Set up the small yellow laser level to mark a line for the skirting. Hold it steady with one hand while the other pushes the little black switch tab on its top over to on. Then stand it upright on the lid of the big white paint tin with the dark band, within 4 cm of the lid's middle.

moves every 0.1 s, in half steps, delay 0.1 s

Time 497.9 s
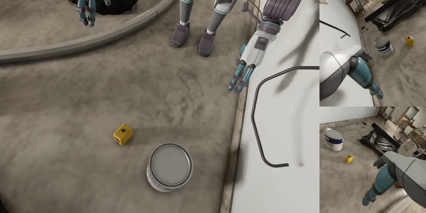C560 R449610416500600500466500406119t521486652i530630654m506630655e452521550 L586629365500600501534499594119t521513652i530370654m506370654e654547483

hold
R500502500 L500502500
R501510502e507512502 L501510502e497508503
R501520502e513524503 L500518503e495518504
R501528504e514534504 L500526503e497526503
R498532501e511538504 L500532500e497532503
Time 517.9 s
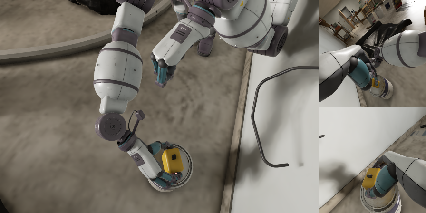C560 R525657286577562518522501402078t521507653i529606655m505606655e487582404 L512601329500599487565510575000t530446600i526440654m508445593e615612396

Rt501496500i500505500m500506500
Rt501495500
Rt500496500
Rt500499500i501501500m500501500
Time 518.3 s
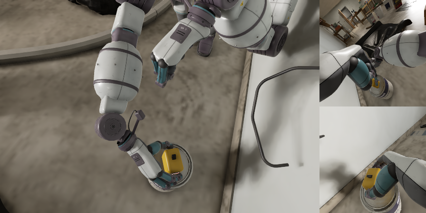C560 R525657285577562518522501402087t522503653i529611655m505612655e487582403 L512601329500599487565510575000t530446600i526440654m508445593e615612396

R492490499t500498500i501504500m500503500
R476472496t500495500i501507500m500507500
R458452491t500491500i500510500m501510500
R446436488
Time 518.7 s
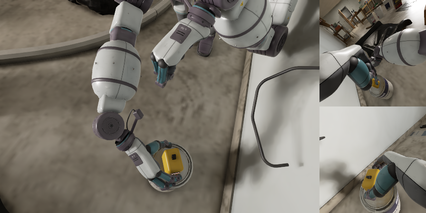C560 R521653285577562518522501402096t521499653i530616655m505617655e483581405 L512601329500599487565510575000t530446600i526440654m508445593e615612396

R442428486i500504500
R440428488
R449438488
R460452492
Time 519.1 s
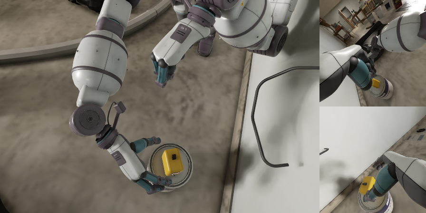C560 R511640282576562518521501402108t521494653i530622655m506622655e476578405 L512601329500599487565510575000t530446600i526440654m508445593e616612396

R475472495
hold
R499498498
hold
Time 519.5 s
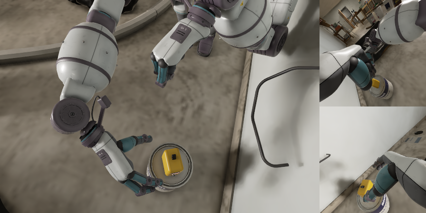C560 R505633281577562518522501402108t521494653i530622655m506622655e473575404 L512601329500599487565510575000t530446600i526440654m508445593e615612396

hold
hold
hold
hold
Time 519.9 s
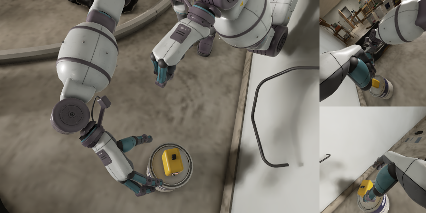C560 R505633281577562518522501402108t521494653i530622655m506622655e473575404 L512601329500599487565510575000t530446600i526440654m508445593e615612396

hold
hold
hold
hold
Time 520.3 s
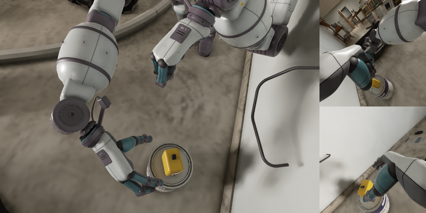C560 R505633281577562518522501402108t521494653i530622655m506622655e473575404 L512601329500599487565510575000t530446600i526440654m508445593e615612396

hold
hold
hold
hold
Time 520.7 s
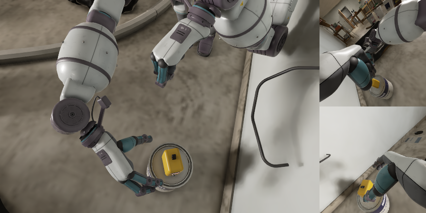C560 R505633281577562518522501402108t521494653i530622655m506622655e473575404 L512601329500599487565510575000t530446600i526440654m508445593e615612396

hold
hold
hold
hold
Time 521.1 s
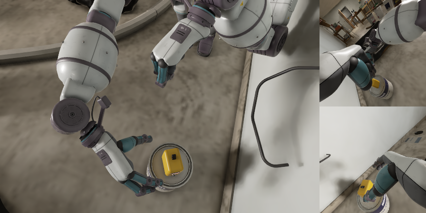C560 R505633281577562518522501402108t521494653i530622655m506622655e473575404 L512601329500599487565510575000t530446600i526440654m508445593e615612396

done
